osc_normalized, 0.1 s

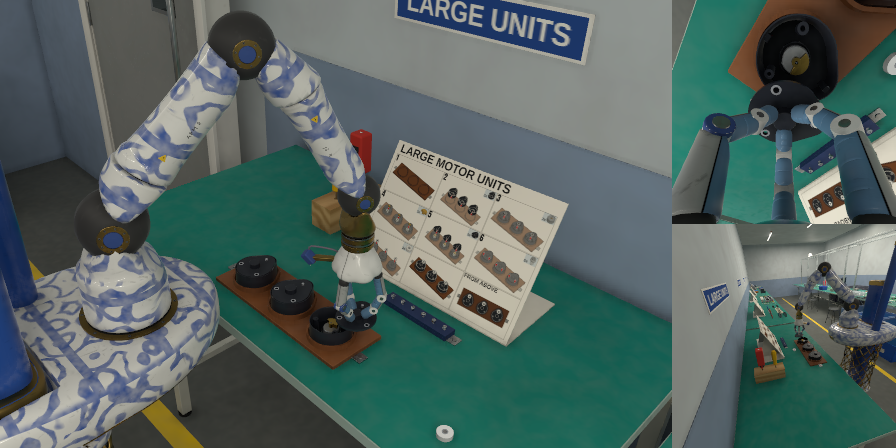R 421 -180 86, 0 0 -100, 99 15 0, 17, tips 0 -16 146, 14 9 146, -15 9 146. Base. Camera -292 -869 871, 59 62 -51, 73 -69 1

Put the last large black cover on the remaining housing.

[-0.030, 0.076, -0.008, -0.003, -0.004, -0.189, 0.96, 0.000, 0.000, 0.000, 0.000, 0.000, 0.000, 0.000, 0.000, 0.000, 0.000, 0.000, 0.000]
